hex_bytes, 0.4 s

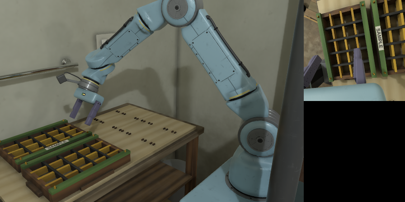R -252 321 785, -41 79 -45, -74 0 67, 72. Base. Camera 500, 0 33 94, 100 1 0

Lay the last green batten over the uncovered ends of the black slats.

done
